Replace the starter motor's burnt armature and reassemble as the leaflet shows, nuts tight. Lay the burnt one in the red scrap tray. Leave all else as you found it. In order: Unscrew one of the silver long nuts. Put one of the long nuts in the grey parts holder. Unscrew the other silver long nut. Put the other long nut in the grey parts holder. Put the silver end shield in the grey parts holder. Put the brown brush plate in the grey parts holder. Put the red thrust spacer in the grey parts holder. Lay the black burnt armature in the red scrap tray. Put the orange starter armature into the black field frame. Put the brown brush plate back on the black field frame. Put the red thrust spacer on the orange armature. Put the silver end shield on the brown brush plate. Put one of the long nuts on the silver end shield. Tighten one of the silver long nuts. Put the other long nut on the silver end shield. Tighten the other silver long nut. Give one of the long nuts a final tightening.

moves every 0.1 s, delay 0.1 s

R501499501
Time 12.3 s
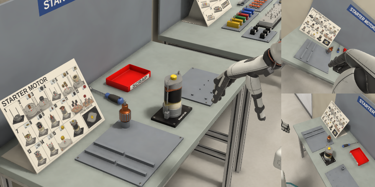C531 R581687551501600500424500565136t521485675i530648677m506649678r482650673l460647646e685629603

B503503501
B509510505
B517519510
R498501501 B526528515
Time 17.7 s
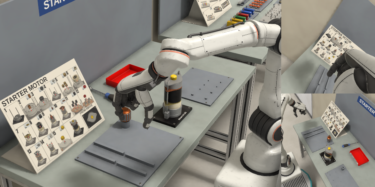C531 R494699555502600500414502551041t522522677i522607678m509562606r486557594l470556585e616643587

R471498544t500509500i500488500
R473497547t500510500i500488500
R475497548t500510500i500488500
R479497549t500510500i500493500
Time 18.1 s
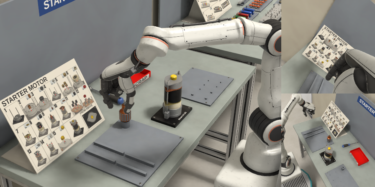C531 R481698574502600499414502551022t522534677i522593678m509561605r486557594l470556585e611643587

R483498550t500510500i500494500
R488498551t500506500i500498500
R492497553t500505499i501490498m500500499r500501498l501500499
R499497554t499500500i500498500m500501500r500501500l501500500
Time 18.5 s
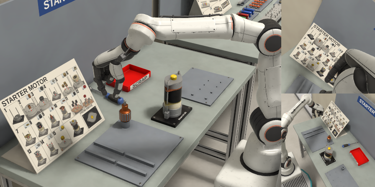C531 R475698594502600499414502551011t522543677i522588678m509561605r486557594l470556585e608644588

R505499554t499504500
R513499551t500511497i501491497m500500498r500500499l500500499
R519498550501501501500t500501500i500501500m500500501r500499500l500499500
R525497548t500500501m500500501l500500501
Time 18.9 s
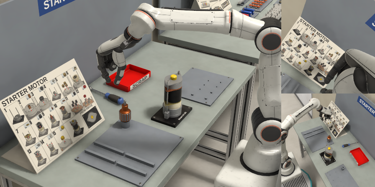C531 R479697620501600499414501551000t522551675i523579676m509562604r486557593l470556584e611643591

R528499545r500500501l500500501
R533499543
R536499540
R537499538i499501500
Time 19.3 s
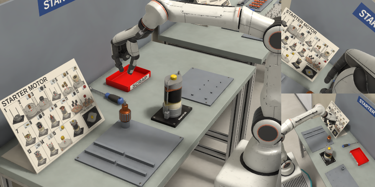C531 R493697639500600499414500551005t521547677i523585678m509562606r486557594l469555585e620643590

R539500536
R542500534
R543500532
R544500530
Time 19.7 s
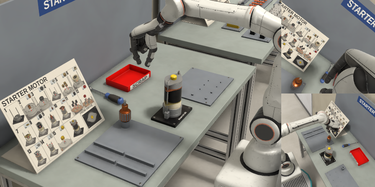C531 R511697654499600500414499551006t521547677i522585678m509562606r486557594l469555585e628643585

R546500528
R546500527
R546501526
R545501525
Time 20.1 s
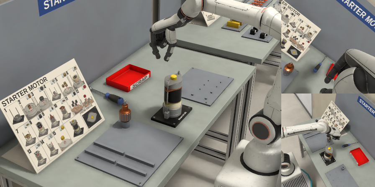C531 R531698666499600500414499551006t521547677i522585678m509562606r486557594l469555585e632644578

R543500523
R536500518
R527501513
R515500507
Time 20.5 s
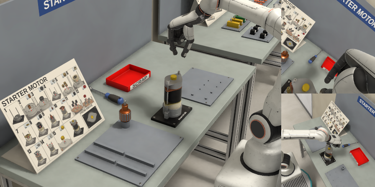C531 R546698674499600500414499552006t521547677i522585678m509562606r486557594l469555585e631644573

hold
hold
hold
R499504501500504500500
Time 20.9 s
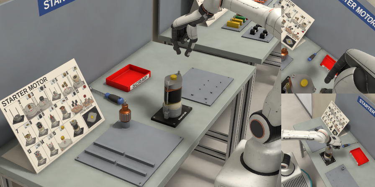C531 R548698674500600500414500552006t521547677i522585678m509562606r486557594l469555585e631644573

R499508501500507500500
R498510501500509500500
R498510501500511500500
R498509501500513500500
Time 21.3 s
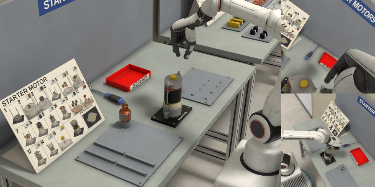C531 R547702675500600500422500563006t521547677i522585678m509562606r486557594l469555585e632645573

R498509500501514500500
R498509500501515500500
R498510500500515500500
R498510501500515500500
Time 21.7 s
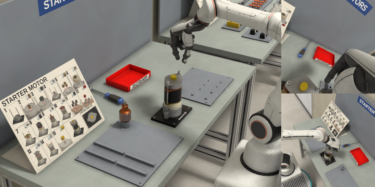C531 R546706675500600499439500579006t521547677i522585678m509562606r486557594l469555585e635645572

R498510501501515500500
R498509501501515499500
R498509501500516499500
R498510501500515500500
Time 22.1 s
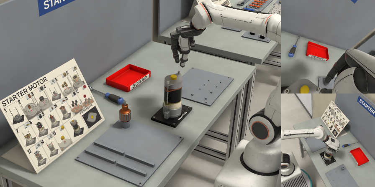C531 R545710676500600500457500590006t521547677i522585678m509562606r486557594l469555585e636645574

R499510501501514500500
R499510500501513500500
R499510500500512500500
R499510501500510499500
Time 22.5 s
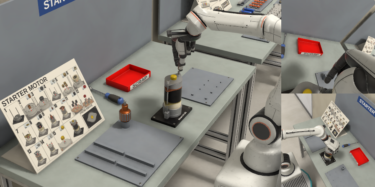C531 R545715676499600500479499598006t521547677i522585678m509562606r486557594l469555585e635644578

R500510500500508499500
R500506500500504500500
hold
hold
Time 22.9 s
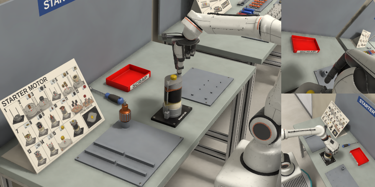C531 R544718676500600500487500599006t521547677i522585678m509562606r486557594l469555585e634644579

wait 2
R501500500
R501502500
R500504500
R500504500
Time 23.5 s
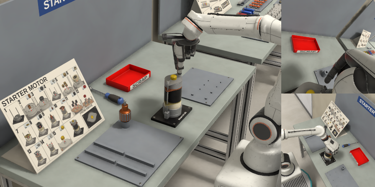C531 R544719676500600500487500599006t521547677i522585678m509562606r486557594l469555585e634644579

R500504500
R501504500
R501504500
R500503500
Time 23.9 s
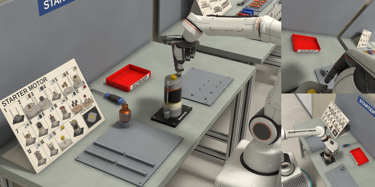C531 R544721676500600500486499599005t521547677i522585678m509562606r486557594l469555585e634644579

R500500500
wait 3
Rt501499499
hold
R501499500
R502497500500499500500
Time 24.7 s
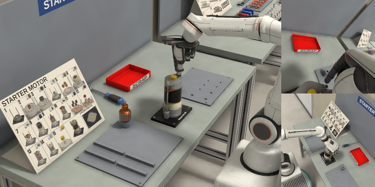C531 R544721676500600500487500599006t522546676i522585678m509562606r486557594l469555585e633644579

R502496500500494500500
R501497500499484500500
R501499500499475500500
R501500500500473500500
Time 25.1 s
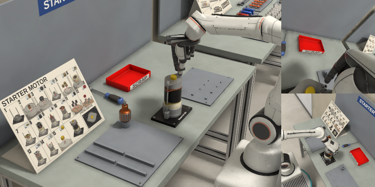C531 R545720676501600499464501593006t522546676i522585678m509562606r486557594l469555585e635644576

R501499500501475501500
R500499500500476501500
R500500501500477501500
R500500501500477501500
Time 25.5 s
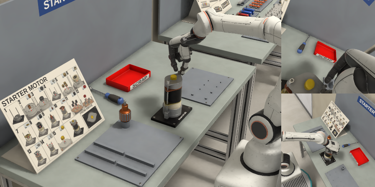C531 R545720676501600500433500574006t522546676i522585678m509562606r486557594l469555585e633645574

R501499500499477501500
R501499502499479501500
R503501508500487501500
R504502512
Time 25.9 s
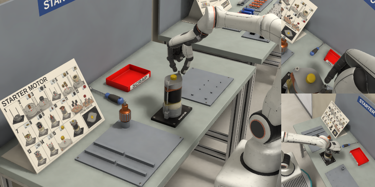C531 R545720677500600501415500552006t522546676i522585678m509562606r486557594l469555585e630644576

R503501508
R502500503499500500500
hold
hold
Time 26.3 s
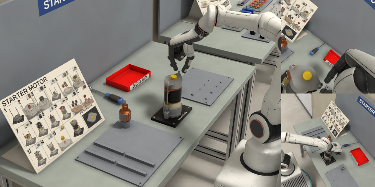C531 R546720680500600500414500551006t522546676i522585678m509562606r486557594l469555585e627643579

R510500495
R517500491
R509499490
R495499491
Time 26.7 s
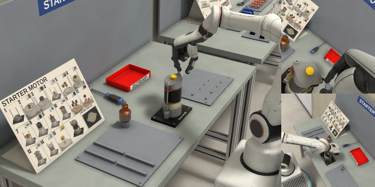C531 R550720677500600500414500551006t522546676i522585678m509562606r486557594l469555585e629644575

R489500491
R490500487t499501501
R495501485
R498500487i501494499
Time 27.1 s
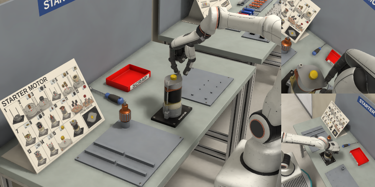C531 R546720673500600500414500551009t521547677i521591679m509562606r486557594l469555585e631645573

R492499496i501494499
R486500508i501495499
R495501520i500500499
R511500525i499501500
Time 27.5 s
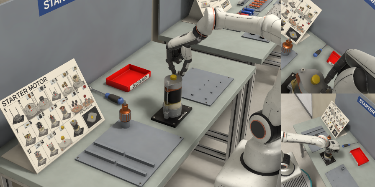C531 R543720674501600500414500551005t521547677i523584678m509562606r486557594l469555585e631644575

R520499513
R520499497
R508499490i500501500
R495500490
